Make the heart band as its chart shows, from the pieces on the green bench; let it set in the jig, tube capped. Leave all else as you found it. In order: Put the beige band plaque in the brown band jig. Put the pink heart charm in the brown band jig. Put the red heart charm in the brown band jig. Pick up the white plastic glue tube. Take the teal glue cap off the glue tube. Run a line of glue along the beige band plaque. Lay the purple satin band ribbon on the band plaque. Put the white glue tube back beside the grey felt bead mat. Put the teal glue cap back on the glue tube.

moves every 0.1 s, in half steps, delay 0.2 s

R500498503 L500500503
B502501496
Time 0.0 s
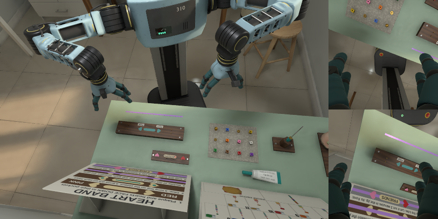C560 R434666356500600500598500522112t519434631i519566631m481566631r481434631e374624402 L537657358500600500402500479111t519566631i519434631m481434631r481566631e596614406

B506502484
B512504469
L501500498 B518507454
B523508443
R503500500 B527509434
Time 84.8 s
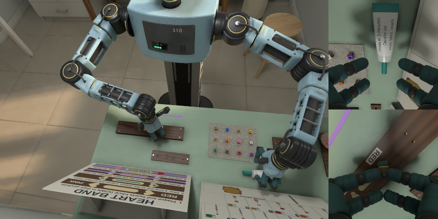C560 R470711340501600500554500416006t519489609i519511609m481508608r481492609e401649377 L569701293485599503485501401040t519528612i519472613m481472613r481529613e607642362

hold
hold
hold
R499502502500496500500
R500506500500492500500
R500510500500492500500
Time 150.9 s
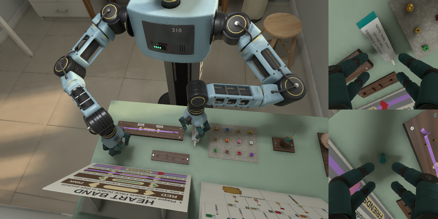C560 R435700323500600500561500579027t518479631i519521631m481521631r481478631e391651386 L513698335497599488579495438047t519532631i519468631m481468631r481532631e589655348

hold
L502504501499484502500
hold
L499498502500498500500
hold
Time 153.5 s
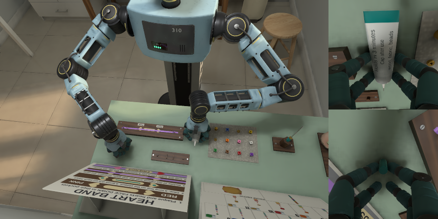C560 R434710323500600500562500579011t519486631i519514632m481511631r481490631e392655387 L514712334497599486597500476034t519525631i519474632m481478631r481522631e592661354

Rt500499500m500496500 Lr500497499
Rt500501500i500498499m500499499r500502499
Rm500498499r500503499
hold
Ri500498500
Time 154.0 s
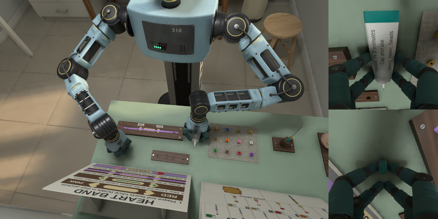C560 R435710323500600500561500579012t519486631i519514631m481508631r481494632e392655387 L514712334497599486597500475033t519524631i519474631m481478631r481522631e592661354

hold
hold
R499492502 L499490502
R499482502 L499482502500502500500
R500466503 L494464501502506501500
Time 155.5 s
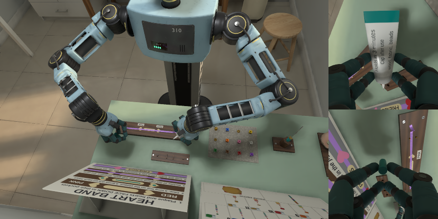C560 R440684328528596494530497595011t519486631i519513631m481508631r481495631e384649394 L499694331474593527545537419033t519524631i519474631m481478631r481522631e582658346

R543440529461444453500 L399492491510586593500
R550456527461452456500 L403500496506566582500
R554472523464460461500 L415506501503548564500
R550492514474474472500 L442508505502526540500
R543506507484486485500 L471506505499512520500
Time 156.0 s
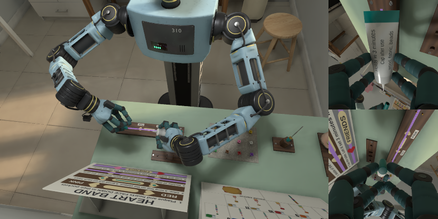C560 R448671333559580490493517598011t519486631i519513631m481508631r481495631e379651402 L479690329456566561463549421033t519524631i519474631m481478631r481522631e564665342

R530510504
hold
hold
hold
hold
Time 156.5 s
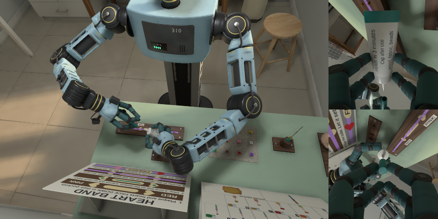C560 R456670335570571489485530594011t519486631i519513631m481508631r481495631e380655404 L472691329453557567446541426033t519524631i519474631m481478631r481522631e556666342

R509508502495494496500t500503499i500496498m500495498r500505497 Lt500496499i500506499m500504499r500496499
R516516503489490494500i500495498 Lm500505499r500495499
R523522503489490494500 Li500507499
R526524503491492495500r500505498
R527524501
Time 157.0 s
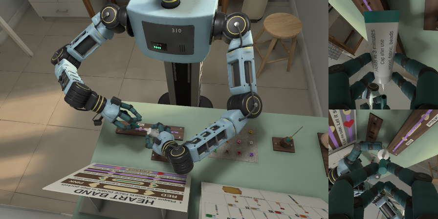C560 R457672335571569489483533593010t519487631i519512630m481508631r481495631e380656404 L472691329453558567447541426032t519523631i519475631m481479631r481522631e556666342

R528524500
R527524498
R525522497
R521518499
R518514499 L500498503
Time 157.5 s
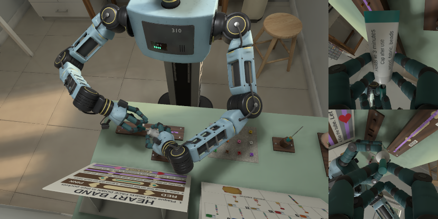C560 R463677335573568489481536591010t519487631i519512630m481508631r481495631e382659403 L472691329453558567447541426032t519523631i519475632m481479631r481522631e557666342

R513510500
R508506499504504501500 L500498503499500502500
R507502495529528495500 L503498503493494502500
R504498488560558489500e504492488 L502498504488490503500
R504498483584580485500e504490485 L502496504483484502500
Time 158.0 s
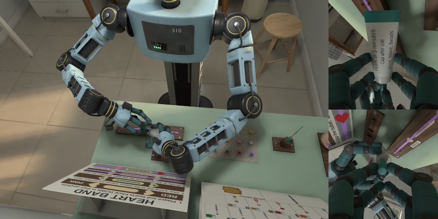C560 R465680334573568489482535592009t519487631i519512630m481508631r481495631e384661402 L472691330452558566447541426032t519523631i519475632m481479631r481521631e557666342

R502498481595590484500e504490485 L502496504482482503500
R499502482598592484500e504492485 L502496504482482503500
R495504483601594483500e503494490 L502496504481482505500
R493508484601594483500e501492493 L502496504481482505500
R490510487601596483500 L502498504482482503500
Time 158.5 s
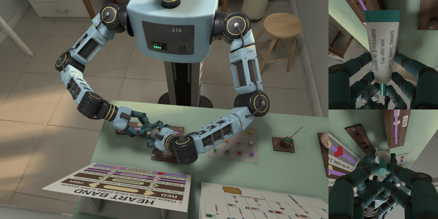C560 R465679330573567488535478591009t519487631i519512630m481508631r481495631e384659400 L472691330445564554455531416032t519523631i519475632m481478631r481521631e563668344

R489512491601596483500 L502496504482482503500
R488514493601596483500 L502498504482482503500
R487514497599594482500 L502496504481482505500
R489516501598594484500 L502496504479482504500
R488516506599594485500 L502498504480482502500
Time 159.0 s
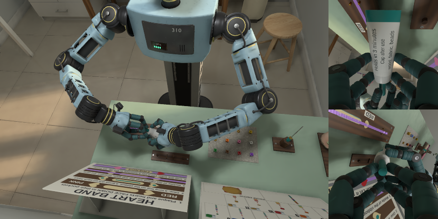C560 R463682328573567488568429518009t519486631i519512630m481508631r481495631e384658399 L472691330437569537465518408032t519523631i519475632m481478631r481521631e571668347

R490514510601596483500e488486508 L501498506482482503500
R490514512601596483500 L501498506482482503500
R492512517601596483500 L501498506482482503500
R495510519601594483500 L501498506481482505500
R498508522601594483500 L502498504479482504500
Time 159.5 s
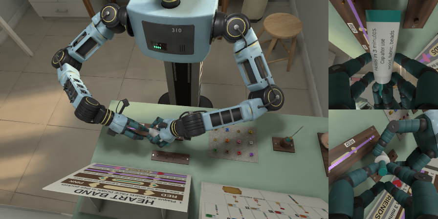C560 R460685329572568487542442430009t518486631i519512630m481508631r481495631e382656401 L472691330432571519477504403032t519523631i519475632m481478631r481521631e577669349

R500504523601594483500 L502498507481482505500
R502502522594590485500 L501498506482482503500
R503500518568566488500 L501498506488488503500
R502500510
R502500504515516497500
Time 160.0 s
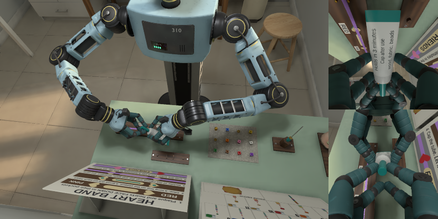C560 R460686333572569488481503402009t518487631i519512630m481508631r481495631e380654404 L472691330429570501489491401032t519523631i519475632m481478631r481521631e582669352

hold
hold
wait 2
Rt500503499i500497499
R503498505517516498500t500505499i500495499m500493497r500507497 L500498503497496500500t500492498i500512497m500510498r500492498
R506498512545546492500t500505498i500494498m500491496r500508496 L500498503492490501500t500488496i500518494m500516495r500485495
